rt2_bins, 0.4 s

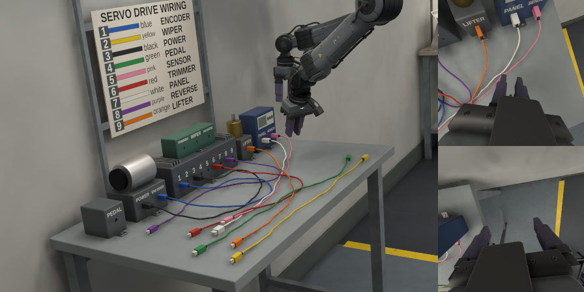R 221 -238 957, 9 -2 -100, -29 -96 -1, 94. L 130 174 922, 27 -32 -91, -76 -66 0, 21. Base. Camera -197 2014 1411, 29 -92 -27, -96 -27 -11

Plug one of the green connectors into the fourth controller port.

0 128 128 128 128 128 128 0 81 131 128 129 127 71 188 128 128 128
